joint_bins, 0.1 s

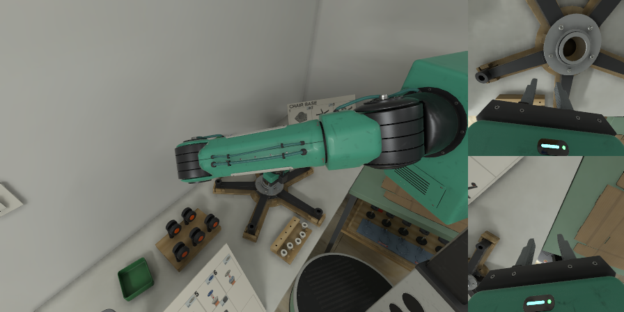R joints 73 47 -107 115 -115 69 101, 452 -207 167, 0 0 -100, -45 -89 0, 47. L joints 59 62 -103 121 54 -65 90, 384 293 124, 0 0 -100, 37 -93 0, 37. Torso joints 806. Base. Camera -168 610 852, 74 -19 -65, -30 -95 -5

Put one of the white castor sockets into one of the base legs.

128 128 128 128 128 128 128 109 119 123 124 134 112 124 141 79 129 128 128 128
